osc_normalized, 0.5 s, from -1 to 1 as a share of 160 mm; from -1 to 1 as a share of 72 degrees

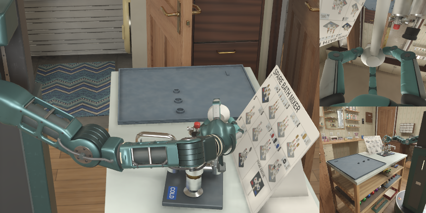R 60 643 225, -99 17 -1, -16 -92 37, 55, tips 0 -35 151, 31 18 152, -32 18 151. Base. Camera 1314 412 956, -87 5 -48, 6 100 -1

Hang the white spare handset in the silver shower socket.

[0.024, -0.009, 0.023, -0.001, 0.002, -0.001, 0.20, 0.000, -0.123, 0.040, 0.171, 0.067, 0.063, -0.187, 0.078, 0.073, 0.000, 0.000, 0.000]
